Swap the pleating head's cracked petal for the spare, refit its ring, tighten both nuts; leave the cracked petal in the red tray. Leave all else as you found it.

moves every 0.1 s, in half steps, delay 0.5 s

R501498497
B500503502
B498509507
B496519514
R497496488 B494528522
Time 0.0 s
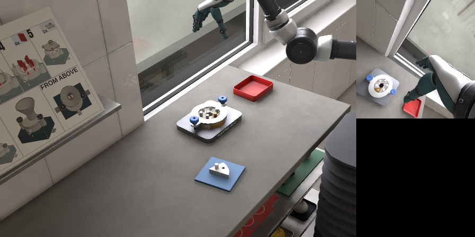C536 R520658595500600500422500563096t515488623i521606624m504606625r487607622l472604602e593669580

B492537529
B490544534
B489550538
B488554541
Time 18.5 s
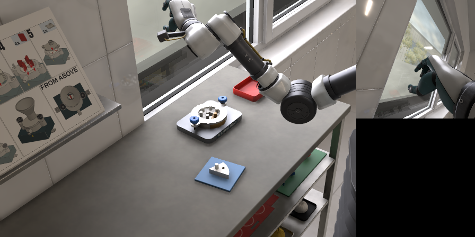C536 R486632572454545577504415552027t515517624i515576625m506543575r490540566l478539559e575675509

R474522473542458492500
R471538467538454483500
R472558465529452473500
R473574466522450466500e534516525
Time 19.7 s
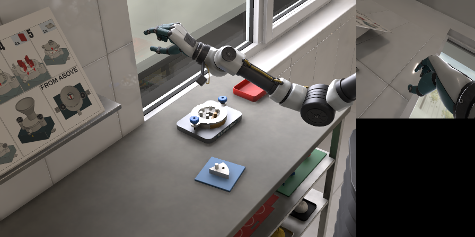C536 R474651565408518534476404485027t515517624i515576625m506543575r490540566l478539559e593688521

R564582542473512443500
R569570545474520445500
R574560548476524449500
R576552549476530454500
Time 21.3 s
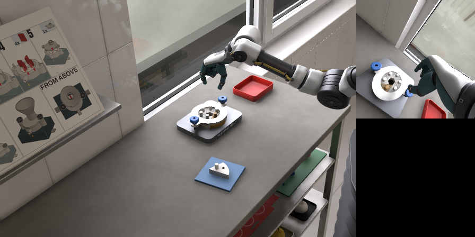C536 R522706592491600502417492556027t515517624i515576625m506543575r490540566l478539559e610686538

hold
hold
hold
hold
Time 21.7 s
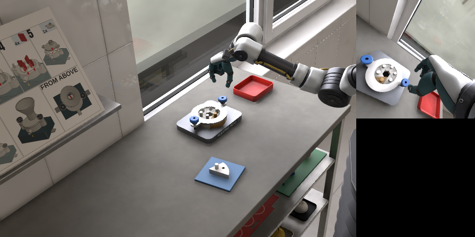C536 R529707596499600500426499567027t515517624i515576625m506543575r490540566l478539559e611686539

R501496498
hold
R501494498
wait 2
R500496496
hold
R502502497
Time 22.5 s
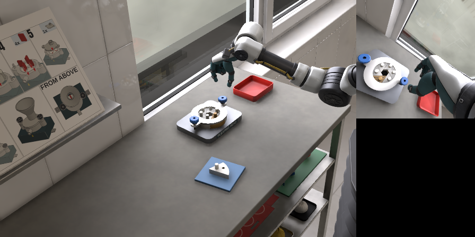C536 R530707596500600500427500568027t515517624i515576625m506543575r490540566l478539559e612686540

R502520497
R504538498
R504540498
R503530499
R501518498
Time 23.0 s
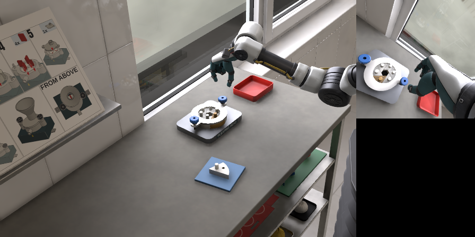C536 R529706596500600500427500568027t515517624i515576625m506543575r490540566l478539559e612686540

R501510498
hold
hold
hold
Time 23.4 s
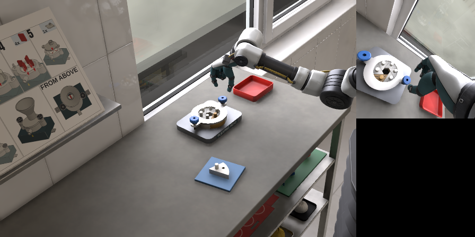C536 R530713596500600500427500568027t515517624i515576625m506543575r490540566l478539559e613687538

R502514497
R502534497
R502544497
R502538497
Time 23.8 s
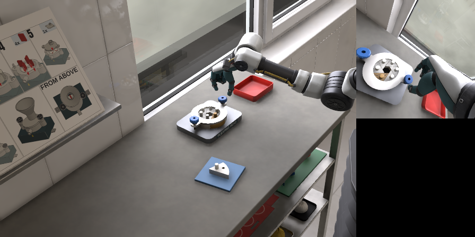C536 R530716596500600500427500568027t515517624i515576625m506543575r490540566l478539559e613688538

R508522491
R511506481
R508496463
R508496447
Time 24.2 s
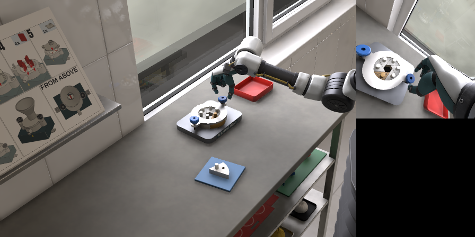C536 R530721596500600500427500568027t515517624i515576625m506543575r490540566l478539559e613689537

R521496448
R542496464i501492499
R555496497499502497500i500491499
R550496529i499492499
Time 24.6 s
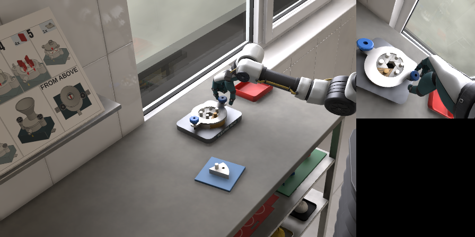C536 R531725594500600500427500568028t515517624i515578626m506543575r490540566l478539559e615691535

R524496551
R492500553i498503501
R461500531500500500500i498505501
R445498498i499507501
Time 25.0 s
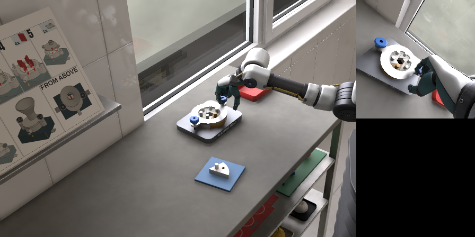C536 R535725586499600500426499568028t515517624i517578625m506543575r490540566l478539559e621695532

R453496466i500506501
R471494442i501503500
R510494443
R541496461i502491500
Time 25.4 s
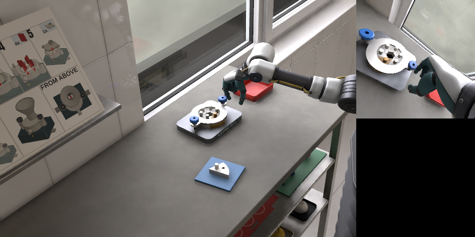C536 R539725595500600500427500569024t515517624i515570625m506543575r490540566l478539559e625692537

R554496499i501490500
R549496531i500491499
R524496551i499496499
R493500552i498503500
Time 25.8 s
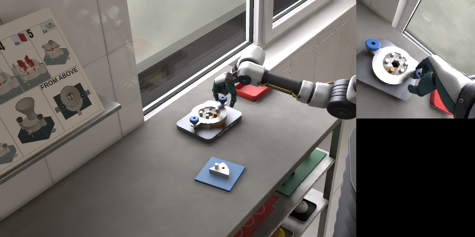C536 R531725589500600500427500568032t515518624i514584626m506543575r490540566l478539559e617693533

R462500529i498506501
R444500500i498509501
R450496466i499509501
R472496444i501504500
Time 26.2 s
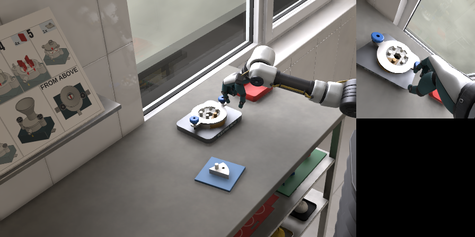C536 R539724589500600500427500568024t515517624i517569625m506543575r490540566l478539559e626694535

R510496443i502496500
R540496463i502492500
R555496497i501490500
R550496529i500490500
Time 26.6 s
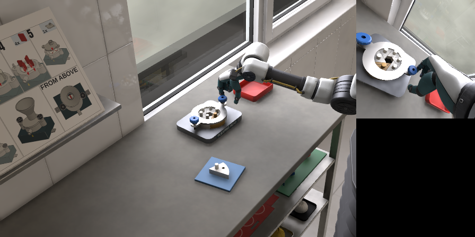C536 R534725595500600500427500569029t515518624i513579625m506543575r490540566l478539559e620691536

R525498552i498495500
R492500553i498502500
R461500531i498506500
R444498500i498509501
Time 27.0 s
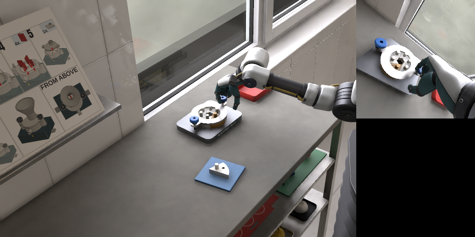C536 R535724585500600500427500568030t515517624i517581626m506543575r490540566l478539559e621695532

R453496466i499509501
R471496442i501504500
R508496442
R540496463i502491500
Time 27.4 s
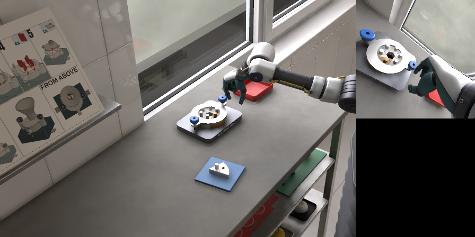C536 R539724595500600500427500568023t515517624i515568625m506543575r490540566l478539559e625692538

R554496499i501490500
R550496529i500490500
R525498552
R492500553i498503500
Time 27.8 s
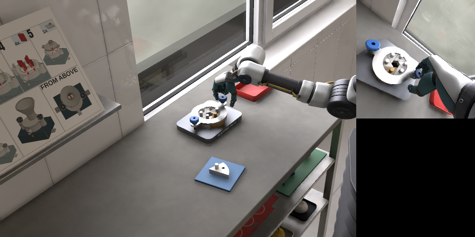C536 R531724589500600500427500568032t515518624i514585625m506543575r490540566l478539559e617693533

R461500531i498506500
R444498505i498509500
R449496496i499509500
R462496499i500505500
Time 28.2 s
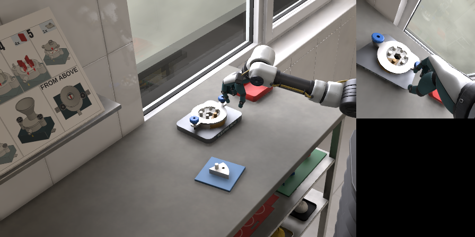C536 R539724589500600500426500568024t515517624i517570625m506543575r490540566l478539559e626694535

R482496503
R494494506i501499501
R500496504i501498500
Ri501497500
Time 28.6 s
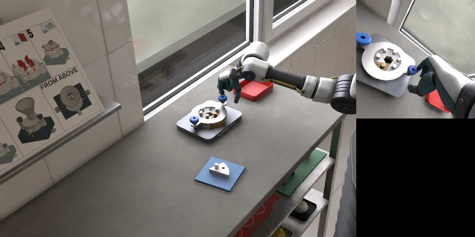C536 R534724596500600500427500569028t515518624i513578625m506543575r490540566l478539559e620691537

hold
R500496496
hold
R504496493
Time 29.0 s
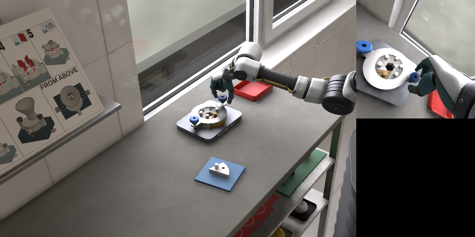C536 R529724596500600500427500568029t515517624i514579625m506543575r490540566l478539559e613690535

R512496488
R513496473
R508494451
R513494443
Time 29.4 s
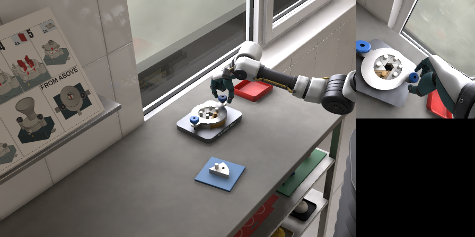C536 R529724596500600500427500568028t515517624i515576625m506543575r490540566l478539559e613690535

R531496451
R549498480i501491500
R554498515i500491500
R539496541i498494500
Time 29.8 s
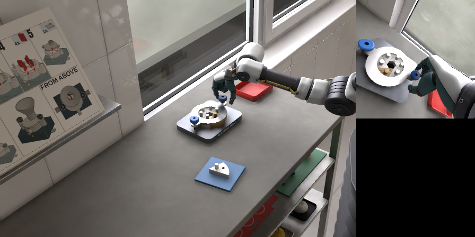C536 R531724593500600500427500568029t515517624i515579625m506543575r490540566l478539559e615691535

R510498554
R474500540i498503500
R451498513i499504500
R447496495i499504500
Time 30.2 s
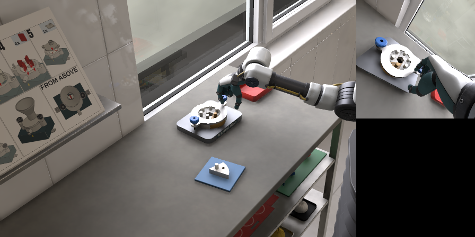C536 R536724586500600500426500568027t515517624i517575625m506543575r490540566l478539559e622695533

R459494495
R477496500i501498500
R492494507i501499500
R499496506
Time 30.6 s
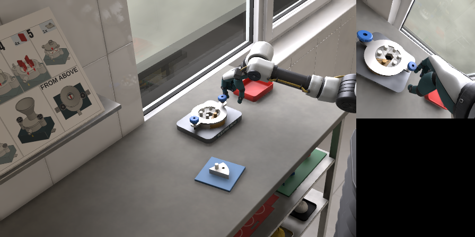C536 R537724595500600500427500568025t515517624i514572625m506543575r490540566l478539559e624691538

hold
hold
hold
Rt500505500i500495500
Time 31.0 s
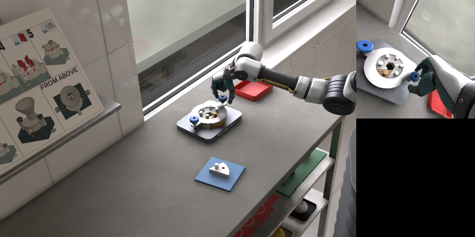C536 R530724595500600500427500568028t515517624i514577625m506543575r490540566l478539559e614690535

R500496496
Ri500495500
Rt500504500i500494500
Ri500494500
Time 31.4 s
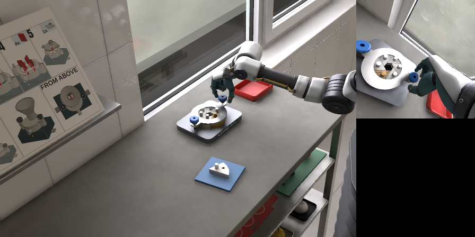C536 R530724596500600500427500568028t515517624i515577625m506543575r490540566l478539559e613690536

Rt500504500i500494500
Rt500504500i500499500
Rt500502500i501496499
Rt500506499i501491498m500500498r500500498l501500499
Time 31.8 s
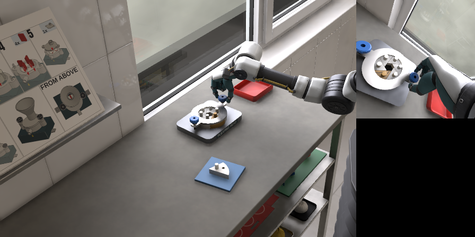C536 R530724596500600500427500568021t515522624i515572626m506543575r490540566l478539559e613690535

Rt501511497i502486496m500500497r500500497l501500497
Rt501512497i502486496m500500497r500500497
Rt501513497i502486496m500500497r500500497l501500497
Rm500500497r500500497
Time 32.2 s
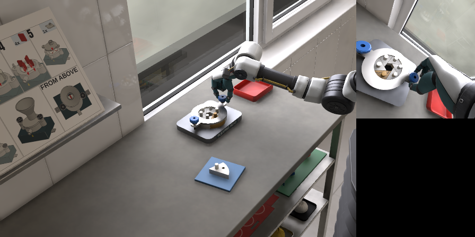C536 R529724596500600500427500568016t515525625i515569626m506543575r490540566l478539559e613690535

Rt502509498i501490498m500500497r500500497l500500498
Rt501505499i500494499m500500497r500500497l500500498
Rm500500497r500501498l500501498
Rt501505499i500493498
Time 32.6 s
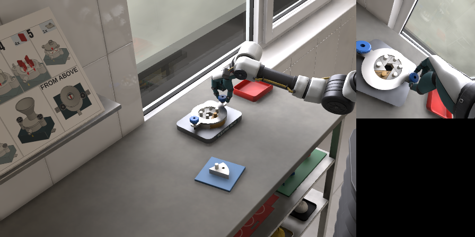C536 R529724596500600500427500568014t515526624i516566625m506544572r490540563l479539557e613690535

Rm500501498
Rr499502499l500501500
hold
hold
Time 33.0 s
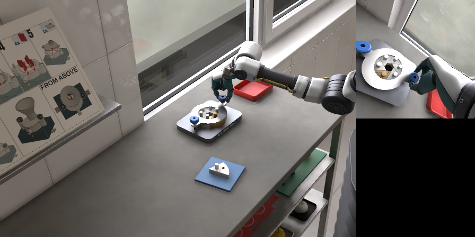C536 R529724596500600500427500568015t515525624i515567626m506544568r491540560l479539554e613690535

hold
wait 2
R502494497
R502488497
R502484497
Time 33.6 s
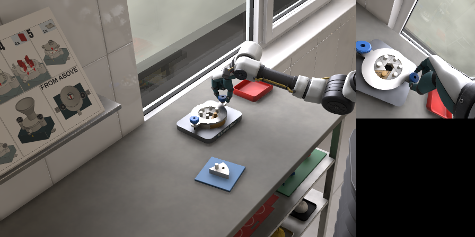C536 R529724596500600500427500568016t515525624i515567625m506545565r490542558l479541553e613690535

R501482498
R501484498
hold
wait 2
R513486489500502500500
